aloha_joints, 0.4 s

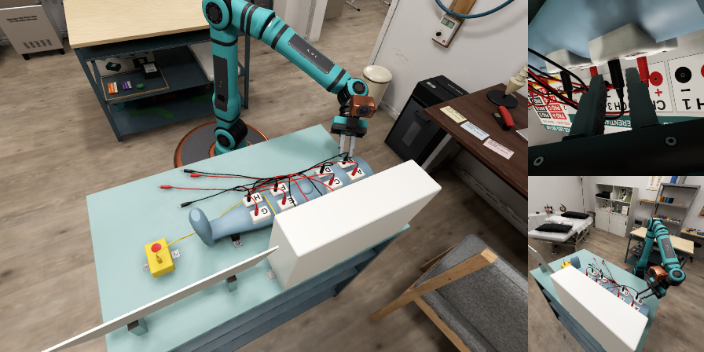R joints -18 -6 117 -70 64 102, 671 -3 985, 54 -72 -44, 80 60 0, 20. Base. Camera 899 -669 1651, -40 47 -79, 69 72 7
[-0.311, -0.105, 2.035, -1.224, 1.125, 1.773, 0.18, 0.000, 0.000, 0.000]

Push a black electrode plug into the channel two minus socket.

[-0.414, -0.131, 1.947, -1.069, 1.331, 1.785, 0.18, 0.000, 0.000, 0.000]
